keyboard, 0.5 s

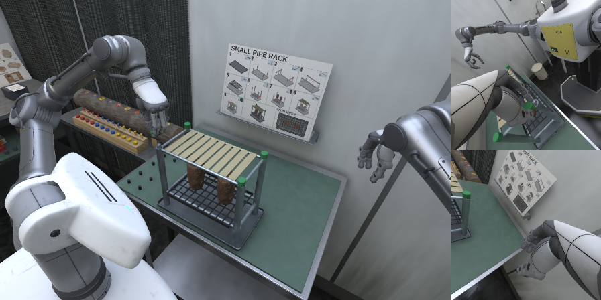R 379 408 480, 0 100 0, 6 0 100, 35, tips 14 25 135, 26 76 136, 7 76 135, -11 44 71. L -197 423 654, 0 100 1, -73 0 69, 12, tips 16 -35 134, 26 -64 135, 6 -62 135, -11 -47 60. Base. Camera 745, 3 60 80, 100 -4 0

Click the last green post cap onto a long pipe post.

L> d11 r6 s17 e2 x12 middle 0 -1 0
